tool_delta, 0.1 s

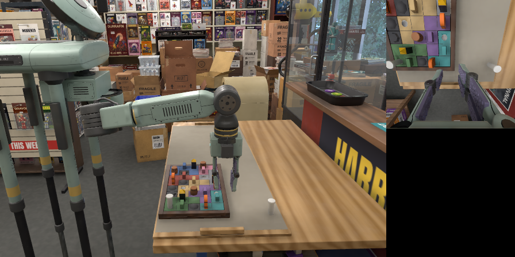R 83 435 743, 0 100 1, 100 0 0, 34. Base. Camera 550, -1 34 94, 100 2 0

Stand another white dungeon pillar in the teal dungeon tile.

R497575513499499500500 B500500500
